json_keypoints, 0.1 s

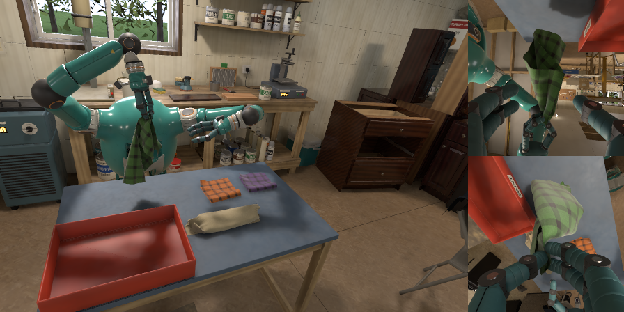R 422 -12 364, 26 15 -95, -90 39 -18, 0, tips 0 -6 143, 12 6 145, -12 7 145. L 449 154 287, -14 -93 -34, 99 -15 1, 67, tips 0 43 145, 12 -42 146, -12 -42 146. Base. Camera 1330 -113 689, -79 40 -46, 40 91 11
{"right": {"points": [391.1, -30.1, 478.3, 431.1, -15.9, 365.6, 413.0, -8.2, 361.9], "thumb": [0.0, -6.2, 142.7], "index": [11.5, 6.5, 144.9], "middle": [-11.5, 7.3, 145.2]}, "left": {"points": [465.5, 265.7, 327.8, 491.8, 147.7, 286.8, 405.6, 160.9, 286.3], "thumb": [0.0, 42.7, 145.3], "index": [11.5, -41.6, 146.4], "middle": [-11.5, -41.6, 146.5]}, "base": [0.0, 0.0, 0.000]}

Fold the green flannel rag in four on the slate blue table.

{"right": {"points": [401.0, -27.2, 480.9, 430.2, -18.0, 364.5, 412.5, -8.8, 362.5], "thumb": [0.0, 9.7, 133.8], "index": [11.5, -7.3, 138.2], "middle": [-11.5, -6.4, 138.9]}, "left": {"points": [465.4, 265.9, 328.3, 491.8, 147.9, 287.3, 405.4, 161.1, 286.8], "thumb": [0.0, 43.0, 145.3], "index": [11.5, -42.0, 146.4], "middle": [-11.5, -42.0, 146.5]}, "base": [0.0, 0.2, 0.000]}
